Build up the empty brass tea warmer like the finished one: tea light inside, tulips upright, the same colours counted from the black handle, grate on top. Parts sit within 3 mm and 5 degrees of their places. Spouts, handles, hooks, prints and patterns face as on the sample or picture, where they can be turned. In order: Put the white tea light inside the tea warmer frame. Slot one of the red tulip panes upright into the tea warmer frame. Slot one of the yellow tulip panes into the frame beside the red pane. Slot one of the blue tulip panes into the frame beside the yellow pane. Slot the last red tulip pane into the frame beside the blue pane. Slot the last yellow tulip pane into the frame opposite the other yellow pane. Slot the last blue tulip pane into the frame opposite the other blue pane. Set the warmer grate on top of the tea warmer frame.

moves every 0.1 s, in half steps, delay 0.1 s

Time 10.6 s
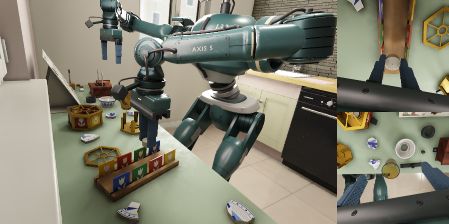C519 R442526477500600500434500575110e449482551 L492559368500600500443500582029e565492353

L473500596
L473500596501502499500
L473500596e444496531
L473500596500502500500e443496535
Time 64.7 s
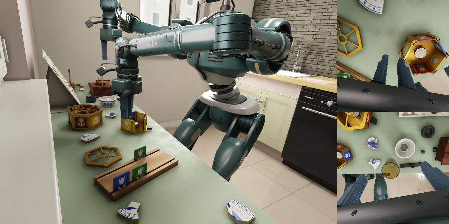C519 R442526477500600500434500575110e449483551 L472561409499600500530500595020e537493370

L510502427500464500500
L510502427500464500500
L510502427500466500500
L510502427499466499500e527498482
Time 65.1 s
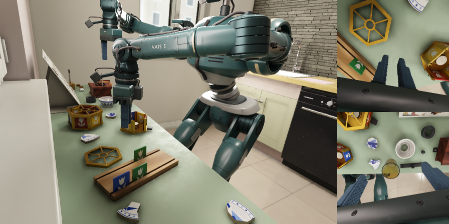C519 R442526477500600500434500575110e449483551 L474561393499600500502500600020e544494364

L510502427499464499500e522492486
L508500428500464500500e522498486
L510500430500464500500e522506486
L510502427500464500500e519502488
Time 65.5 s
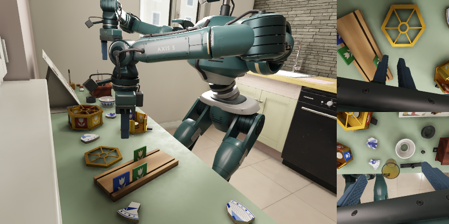C519 R442526477500600500434500575110e449483551 L477562376500600500475500597020e550493360

L510502427500464500500
L510500427499464501500
L510500427499466501500
L510502430500466500500
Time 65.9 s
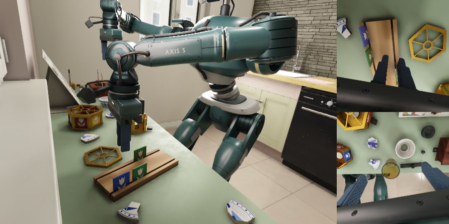C519 R442526477500600500434500575110e449483551 L479562360500600500449500586020e554494357

L509502435500468500500
L507500448500474500500
L504500465500484500500
L502500482499492499500
